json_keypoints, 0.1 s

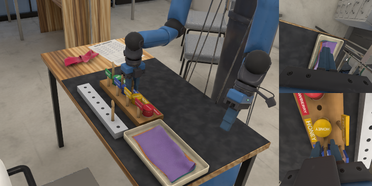R 461 -87 84, 0 0 -100, 100 -4 0, 27. L 412 384 188, 40 6 -91, 90 12 41, 0. Base. Camera 1084 809 790, -50 -67 -56, -82 57 6
{"right": {"points": [461.0, -87.5, 204.1, 437.1, -86.4, 84.2, 484.1, -88.2, 84.0]}, "left": {"points": [363.2, 377.2, 297.8, 420.8, 385.2, 192.3, 402.7, 382.7, 184.2]}, "base": [0.0, 0.0, 0.000]}

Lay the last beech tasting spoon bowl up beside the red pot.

{"right": {"points": [461.0, -86.9, 211.6, 437.1, -85.8, 91.6, 484.1, -87.8, 91.5]}, "left": {"points": [363.2, 377.2, 297.8, 420.8, 385.1, 192.3, 402.7, 382.7, 184.1]}, "base": [-0.1, 0.1, 0.000]}
